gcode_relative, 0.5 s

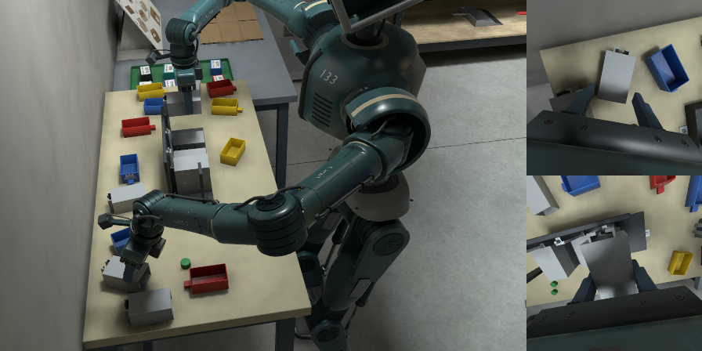R 415 -240 1072, 0 0 -100, -1 -100 0, 55. L 578 196 948, 30 -14 -94, -43 -90 -1, 68. Base. Camera 431 971 1875, -14 -73 -67, -98 18 0

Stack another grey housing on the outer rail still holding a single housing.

T1 G91 G1 X0.1 Y-0.1 Z-12.2 A0.0 B0.0 C0.0 S45.5
